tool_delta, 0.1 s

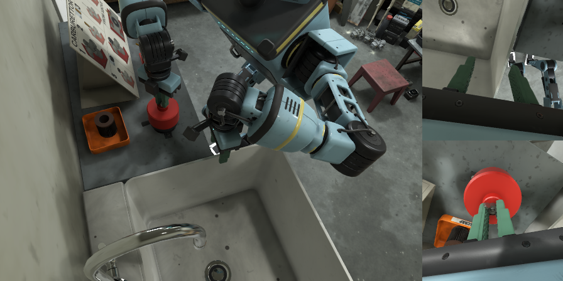R -99 760 605, 1 100 0, 85 -1 -52, 13. L 65 701 413, 0 100 0, -32 0 95, 54. Base. Camera 878, 5 85 53, 100 -6 0

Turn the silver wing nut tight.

R500500500500500500532 L500500500500500500500
